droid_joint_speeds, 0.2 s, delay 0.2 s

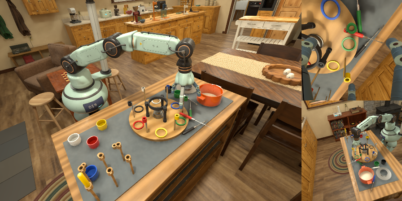R joints -27 58 31 -4 81 30, 618 320 192, 6 2 -100, 100 -4 5, 142, tips 0 -81 146, 70 41 147, -70 41 147. Torso joints 284. Base. Camera 973 -186 639, -62 49 -61, 65 75 -6

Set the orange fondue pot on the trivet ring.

[0.00, -0.01, 0.02, 0.00, -0.01, 0.00, 0.00, 0.000, 0.000, 0.000, 0.000, 0.000, 0.000, 0.000, 0.000, 0.000, 0.000, 0.000, 0.104, 0.00]
